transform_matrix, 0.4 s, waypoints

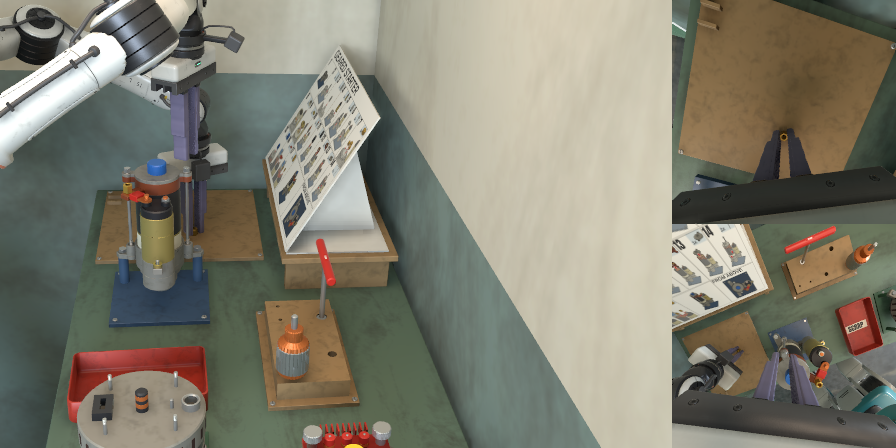R 494 -20 272, 0 0 -100, -82 -57 0, 19. L 588 153 18, 0 0 -100, 100 0 0, 13. Base. Camera -68 -1226 846, 52 71 -47, 82 -56 7
right matrix: 0.571 -0.821 0.001 0.494 -0.821 -0.571 0.000 -0.020 0.001 -0.001 -1.000 0.272; gripper: 0.019
left matrix: 0.000 1.000 -0.002 0.588 1.000 0.000 0.003 0.153 0.003 -0.002 -1.000 0.018; gripper: 0.013
base: 0.000 0.000 0.000

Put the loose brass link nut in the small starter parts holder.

right matrix: 0.571 -0.821 0.001 0.494 -0.821 -0.571 0.000 -0.020 0.001 0.000 -1.000 0.272
left matrix: 0.000 1.000 -0.003 0.587 1.000 0.000 0.003 0.153 0.003 -0.003 -1.000 0.017; gripper: 0.030
